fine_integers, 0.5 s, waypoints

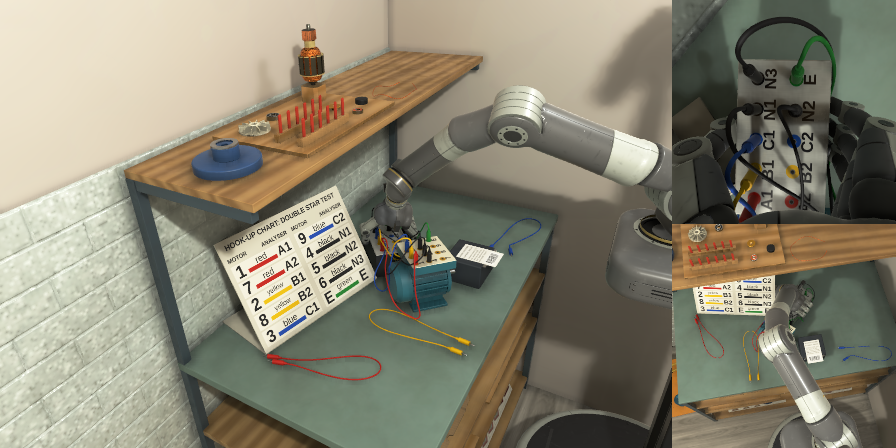R 774 -38 67, 31 -27 -91, -78 -62 -8, 105, tips 0 -66 175, 30 61 178, 0 62 178, -30 63 178. Base. Camera 163 1199 910, 47 -73 -49, -86 -51 -6
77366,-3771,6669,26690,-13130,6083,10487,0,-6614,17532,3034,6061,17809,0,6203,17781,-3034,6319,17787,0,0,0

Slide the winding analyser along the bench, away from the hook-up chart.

78926,-6586,6916,24666,-15907,5957,8985,0,-3309,17333,3034,4320,17795,0,4409,17779,-3034,4623,17786,3,0,-30
